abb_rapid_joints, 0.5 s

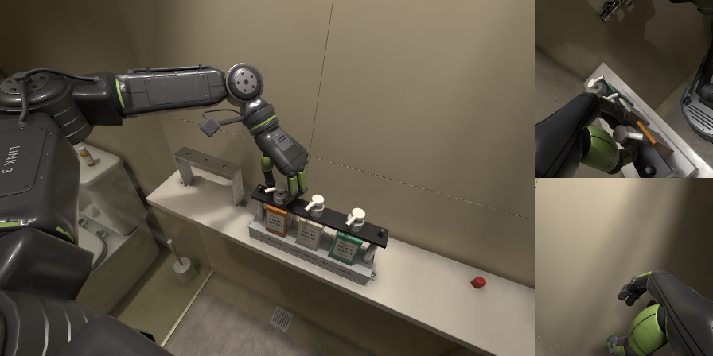R joints 147 17 -66 41 81 -107 19, 435 -165 691, 26 5 -96, 95 16 26, 52, tips 15 13 124, 24 81 126, 6 80 125, -10 40 66, -21 39 59. L joints 104 51 -102 100 132 -68 -64, 422 153 165, 0 -1 -100, 24 97 -1, 22, tips 18 -29 124, 24 -67 126, 6 -64 125, -10 -43 56, -22 -42 51. Torso joints 439. Base. Head 25 44. Camera 97 35 536, 66 30 -69, 42 -91 0
T_ROB_R: MoveAbsJ [147.4,17.1,-66.1,41.4,81.3,-107.3,19.0], vmax, fine, tool0;
T_ROB_R: g_MoveTo 52.3;
T_ROB_R: Set_thumb [14.7,13.2,124.2];
T_ROB_R: Set_index [23.9,80.8,125.8];
T_ROB_R: Set_middle [6.4,80.3,125.4];
T_ROB_R: Set_ring [-10.0,40.4,66.2];
T_ROB_R: Set_little [-21.2,39.3,59.4];
T_ROB_L: MoveAbsJ [104.2,51.3,-102.0,99.9,131.7,-68.3,-63.8], vmax, fine, tool0;
T_ROB_L: g_MoveTo 21.8;
T_ROB_L: Set_thumb [17.8,-28.6,124.5];
T_ROB_L: Set_index [24.2,-66.8,125.7];
T_ROB_L: Set_middle [5.6,-64.2,124.9];
T_ROB_L: Set_ring [-9.8,-42.8,56.2];
T_ROB_L: Set_little [-21.9,-41.8,51.0];
Set_torso [438.7];
Set_base [0.0,0.0,0.0];
Set_head [24.7,43.6];

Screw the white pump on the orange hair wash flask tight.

T_ROB_R: MoveAbsJ [147.3,17.1,-66.1,41.3,81.3,-107.3,18.9], vmax, fine, tool0;
T_ROB_R: g_MoveTo 52.4;
T_ROB_R: Set_thumb [14.8,13.3,124.2];
T_ROB_R: Set_middle [6.4,80.7,125.3];
T_ROB_R: Set_little [-21.7,39.4,59.0];
T_ROB_L: MoveAbsJ [104.1,51.2,-102.0,99.6,131.8,-68.6,-64.2], vmax, fine, tool0;
T_ROB_L: g_MoveTo 39.3;
T_ROB_L: Set_thumb [16.9,-17.6,124.7];
T_ROB_L: Set_index [24.0,-77.0,126.0];
T_ROB_L: Set_middle [5.4,-75.5,125.1];
T_ROB_L: Set_ring [-9.8,-41.8,58.2];
T_ROB_L: Set_little [-20.9,-39.8,53.0];
Set_base [0.1,-0.1,0.0];
Set_head [24.6,43.7];
